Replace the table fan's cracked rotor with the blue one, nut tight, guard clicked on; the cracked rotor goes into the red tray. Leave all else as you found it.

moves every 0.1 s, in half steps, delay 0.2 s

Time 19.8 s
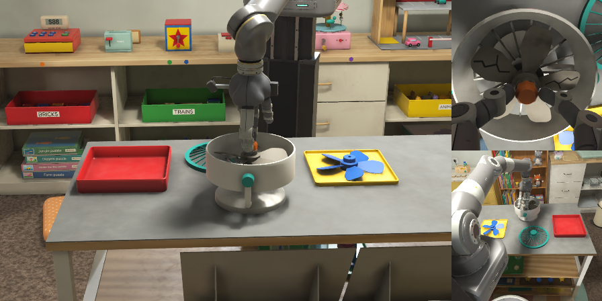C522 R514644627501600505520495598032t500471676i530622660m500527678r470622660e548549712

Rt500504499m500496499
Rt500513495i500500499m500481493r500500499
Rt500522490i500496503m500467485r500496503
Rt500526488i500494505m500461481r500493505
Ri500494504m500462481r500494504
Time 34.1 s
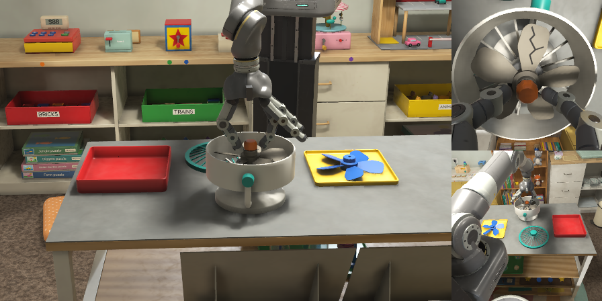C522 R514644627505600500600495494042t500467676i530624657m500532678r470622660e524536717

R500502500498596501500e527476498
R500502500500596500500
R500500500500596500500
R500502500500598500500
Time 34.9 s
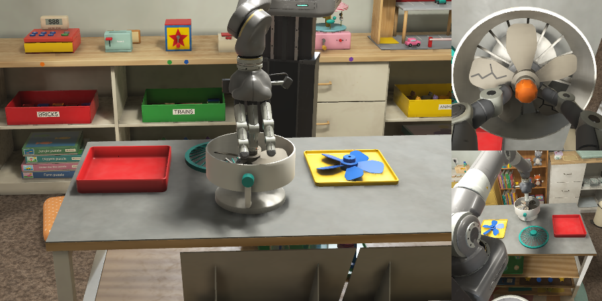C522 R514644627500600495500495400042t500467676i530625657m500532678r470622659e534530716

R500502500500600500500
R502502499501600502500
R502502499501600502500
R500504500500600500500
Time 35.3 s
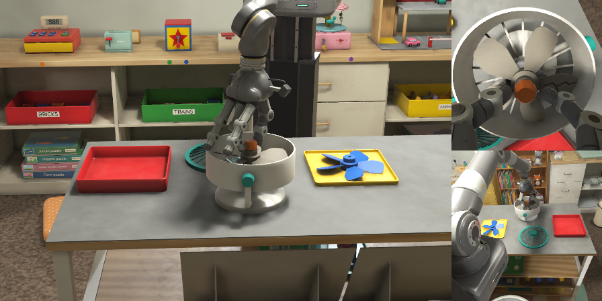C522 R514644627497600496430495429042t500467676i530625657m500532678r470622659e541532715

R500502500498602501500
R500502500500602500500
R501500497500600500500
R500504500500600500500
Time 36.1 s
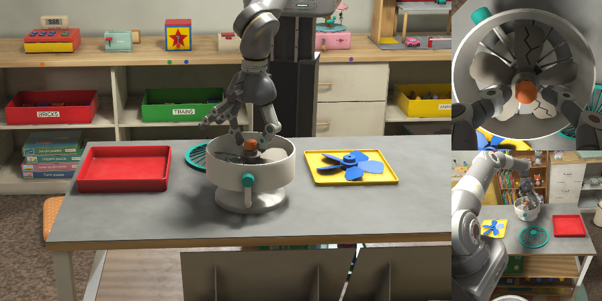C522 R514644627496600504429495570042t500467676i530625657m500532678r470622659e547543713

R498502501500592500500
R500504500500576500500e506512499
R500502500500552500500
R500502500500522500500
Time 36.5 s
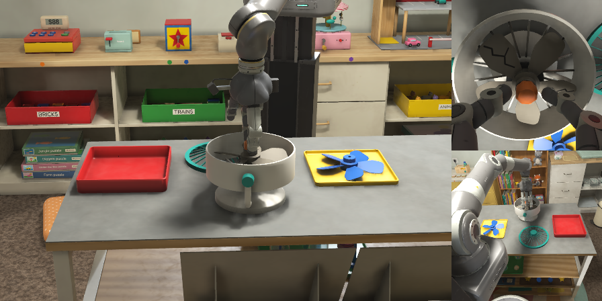C522 R514644627500600505497495600042t500467676i530625657m500532678r470622659e547547712

R500502500500504500500
R500502500
hold
Rt500505500m500494500r500503497
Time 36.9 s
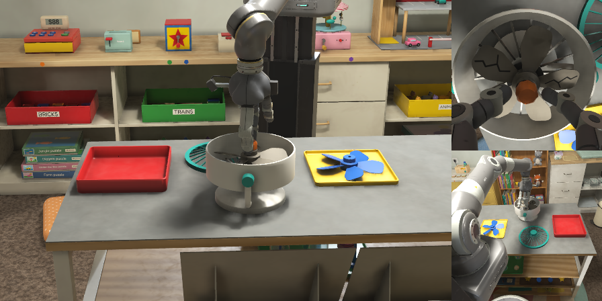C522 R514644627501600505521495598042t500467676i530625657m500532678r470622659e548549712

hold
Rt500505500m500494500
Rt500505500m500494500r500503497
Rt500505500m500494500
Rt500505500m500499499
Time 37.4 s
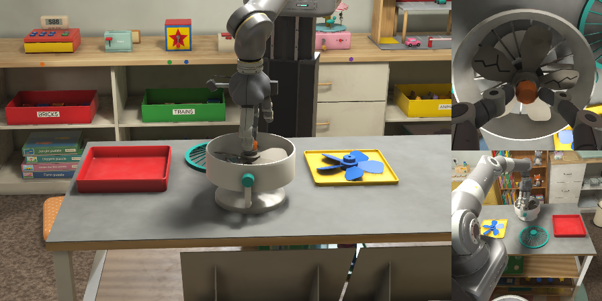C522 R514644627501600505520495598032t500471676i530625657m500526678r470621660e548549712

Rt500504499i500499501m500492497r500503497
Rt500508497i500494505m500484494r500499500
Rt500512495i500493506m500477492r500496504
Ri500492506m500479492r500494505
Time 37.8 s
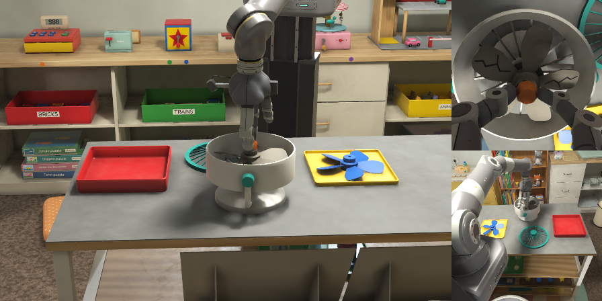C522 R514644627501600505520495598028t500474676i530624657m500525678r470620661e548549712

R500500500500488500500t500513495i500492506m500479492r500494504
R500500500500464500500t500513496i500492506r500494504
R500500500500440500500i500492505r500495504
R500500500500418500500i500492505r500493504
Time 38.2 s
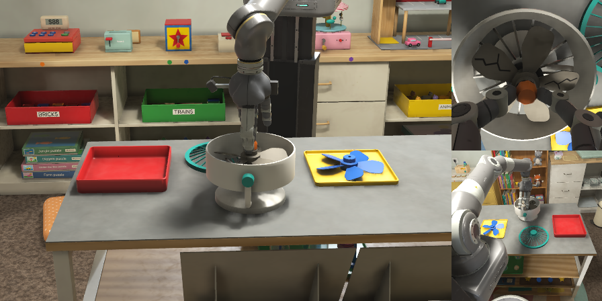C522 R514644627501600505512495599025t500474675i530614665m500523678r470612668e548549712

R500500500500404500500i500492505
R500500500500398500500i500492505
R500500500500398500500i500492504r500495503
R498500501500400500500i500493503r500495503
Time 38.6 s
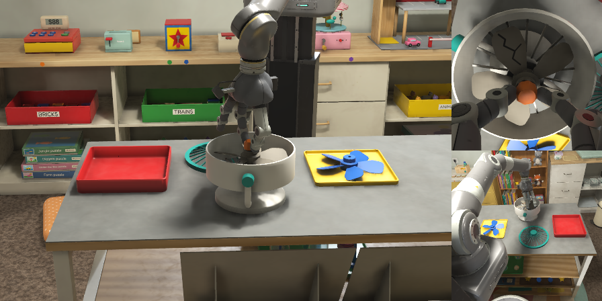C522 R514644627497600505450495586025t500474675i530604671m500523678r470604672e548546713

R498500501500400500500i500494502
R498500501500398500500
R498500501500398500500
R498500501500400500500
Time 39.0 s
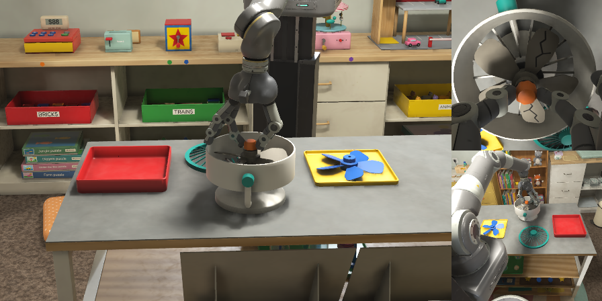C522 R514644627495600502406495535025t500474676i530596675m500523678r470600675e547541713

R498500501500400500500
R498500501500398500500
R498500501500398500500
R498500501500400500500
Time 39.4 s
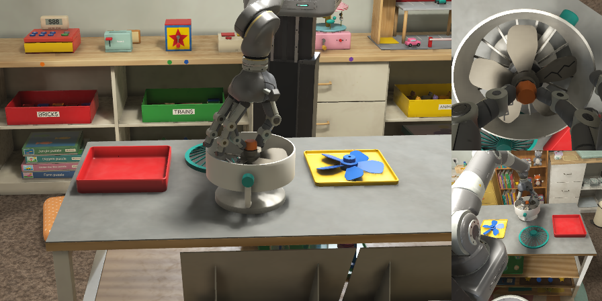C522 R514644627495600498414495450025t500474676i530594676m500522678r470599675e544534714

R497500502500400500500
R497500502500400500500
R497500499500400500500
R497500499500398500500
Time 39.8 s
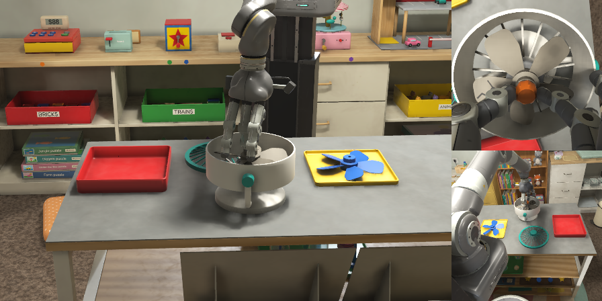C522 R514644627498600495475495403025t500474676i530594676m500523678r470599675e538530716

R496500500500400500500
R497500499500402500500
R497500499500404500500
R497500499502404499500
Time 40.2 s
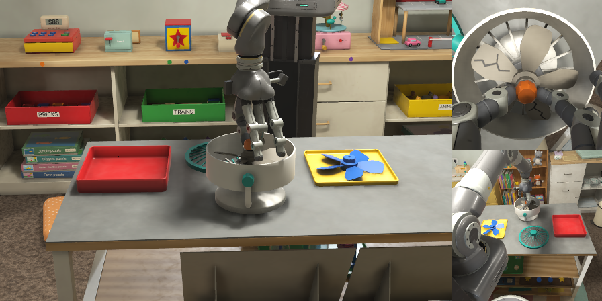C522 R514644627502600495550495413025t500474676i530594676m500523678r470599675e531530717

R497500499502404499500
R497500499500404500500
R497500499500404500500
R497500499500404500500
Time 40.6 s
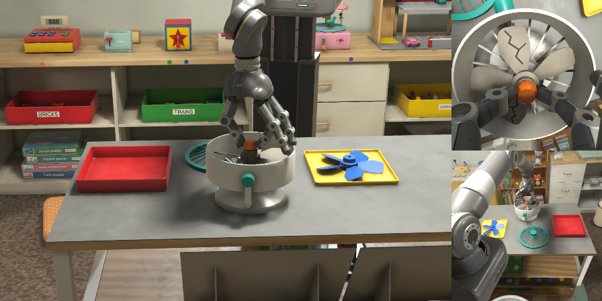C522 R514644627505600499595495470025t500474676i530594676m500523678r470599675e525533717

R499500498500408500500
R499500498500422500500
R499500498500440500500
R497500499500466500500
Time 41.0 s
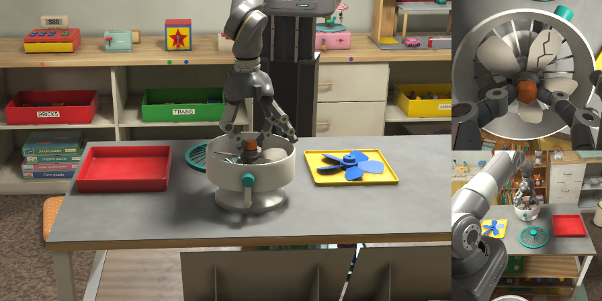C522 R514644627505600502594495534025t500474676i530594676m500523678r470599675e523537717

hold
R499500498500500500500
hold
Rt500510497m500484495
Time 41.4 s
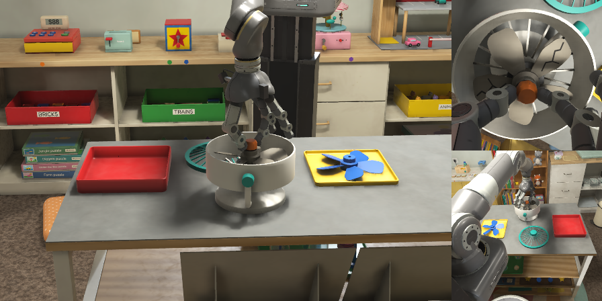C522 R514644627504600503580495560025t500475676i530594676m500523678r470599675e522539717

Rt500503499m500494499
Rt500499500m500501500
Rt500498500m500502500
Rt500496500m500502499
Rt500495500m500502499
Rt500494500i500513493m500505499r500512492
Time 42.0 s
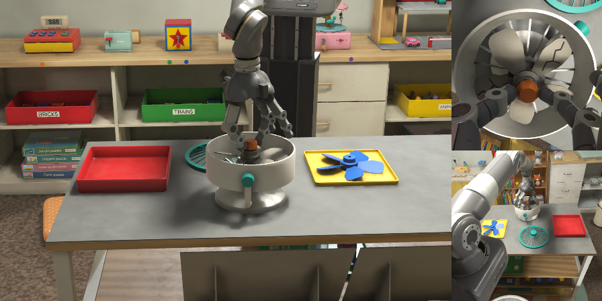C522 R514643627504600503580495559030t500473676i530594676m500527679r470599675e522539717

Ri500517491r500515491
Ri500521487m500503500r500516490
Rr500513490
R501502502500504500500i500510493r500507494
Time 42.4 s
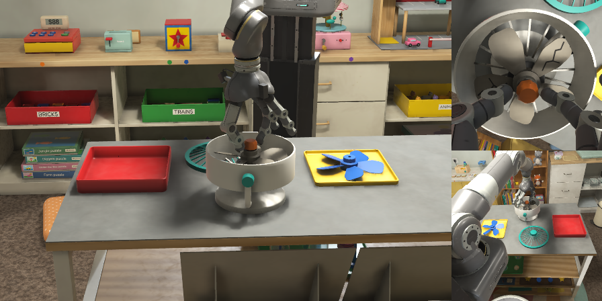C522 R514643627504600503580495559040t500468676i530608669m500531678r470612667e522539717

R500502500500524500500i500506496r500508493
R498502501500546500500i500505497r500507494
R499502503500570500500i500504497r500507493
R501502502501586502500r500504496
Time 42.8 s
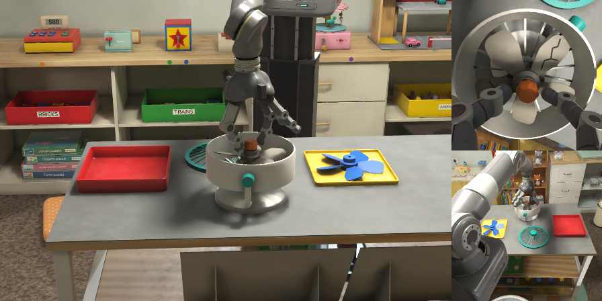C522 R514643627504600502585495553041t500467676i530621660m500531678r470618663e522539717

R500502500499592503500r500504497e521476499
R500502500499594503500r500503497
R501500502501594502500
R500500500500594500500r500501499
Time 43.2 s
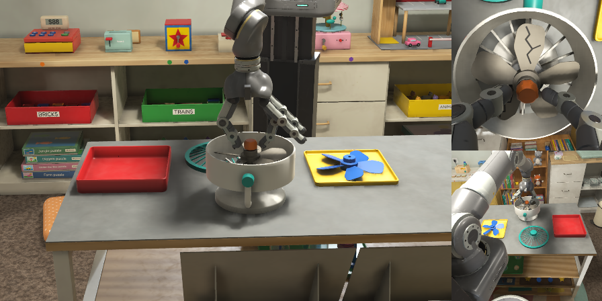C522 R514644627504600499599496484041t500467676i530624657m500531678r470623658e525535717

R500502500500594500500
R500502500501594502500
R500502500503594501500
R500502500503594501500
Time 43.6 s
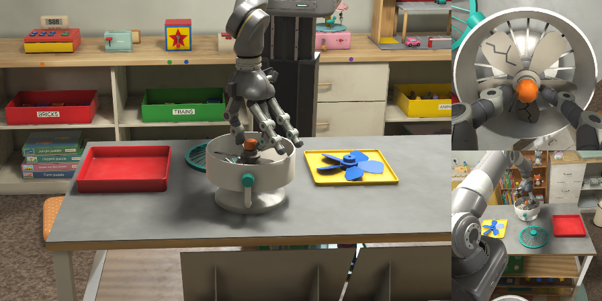C522 R514643627502600498570497428041t500467676i530624657m500531678r470625657e529533716

R501502502503594501500
R500502500501594502500
R502502499500592500500
R500502500502590499500
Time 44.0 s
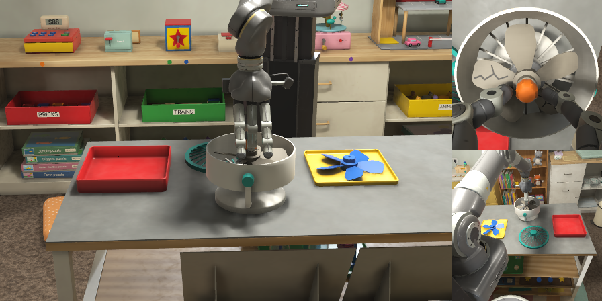C522 R514643627500600499495499400041t500467676i530624657m500531678r470625657e534533715

R500502500502578499500
R500502500500558500500
R500502500500530500500
R500502500500508500500
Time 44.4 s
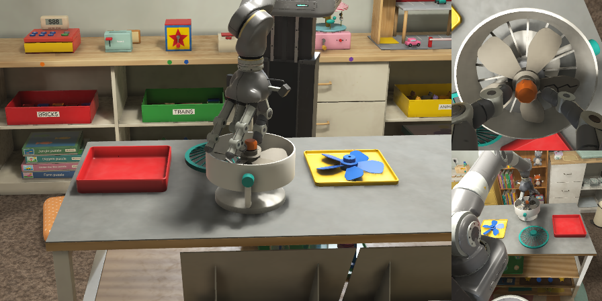C522 R514643627500600500436500423041t500467676i530624657m500531678r470625657e538535715

hold
hold
Rt500504500m500496500
Rt500505500
Rt500505500m500495500
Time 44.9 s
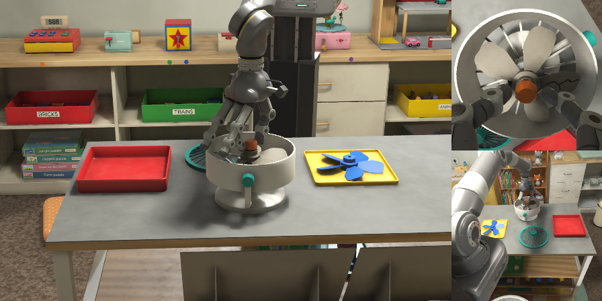C522 R514643627500600500430500428041t500467676i530624657m500531678r470625657e539535714

Rt500505500m500496500
Rt500505500m500496500
Rt500499500m500496500
Rt500499500m500496500
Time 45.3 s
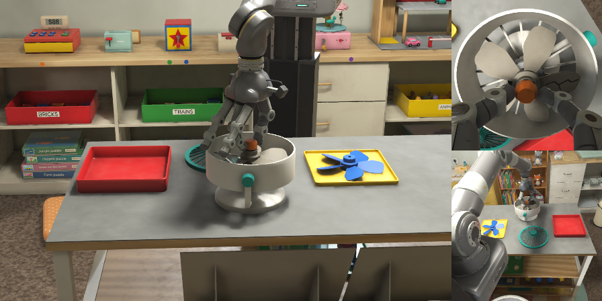C522 R514643627500600500430500428031t500472676i530624657m500526678r470625657e539535714

Rt500504499m500496499
Rt500511497i500496503m500489496r500494505
Rt500516495i500493506m500482493r500493506
R500502500500496500500t500516495i500493506m500480492r500492506
R498502501500478500500i500492506m500479492r500492506
R497500499500454500500i500492506r500492506
